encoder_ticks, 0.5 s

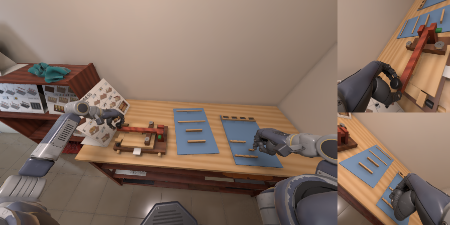R joints 106 42 -52 129 65 -105 -7, 303 -390 262, -1 0 -100, 100 1 -1, 0, tips 21 44 80, 17 48 124, 6 44 75, -10 40 66, -22 38 59. L joints 55 59 -68 78 72 -70 -31, 563 265 160, -1 1 -100, -74 67 1, 37, tips 15 -20 124, 24 -73 125, 6 -73 125, -9 -40 64, -21 -39 58. Torso joints 687. Base. Camera 112 -6 700, 70 -6 -72, -9 -100 0
3256,2530,1456,3511,2793,849,1971,0,21,44,80,17,48,124,6,44,75,-10,40,66,-22,38,59,2676,2717,1277,2934,2869,1247,1696,37,15,-20,124,24,-73,125,6,-73,125,-9,-40,64,-21,-39,58,687,0,0,2048

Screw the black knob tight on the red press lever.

3255,2529,1455,3510,2791,851,1971,0,21,44,80,17,47,125,6,44,74,-10,40,67,-22,38,59,2604,2614,1281,3108,2306,1112,2528,36,15,-22,124,24,-71,125,6,-73,125,-9,-40,66,-21,-39,59,688,0,0,2048
